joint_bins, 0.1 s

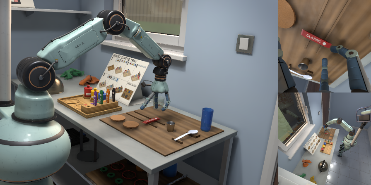R joints 6 48 75 1 53 -7, 605 -64 86, -1 0 -100, 100 1 -1, 97, tips 0 -115 124, 23 14 147, -23 14 147. Torso joints 319. Base. Camera -398 -1020 560, 64 71 -28, 75 -66 5

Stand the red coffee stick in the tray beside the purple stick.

127 133 129 128 122 127 173 128 128 128 128 128 128 128 128 128 128 128 128 128
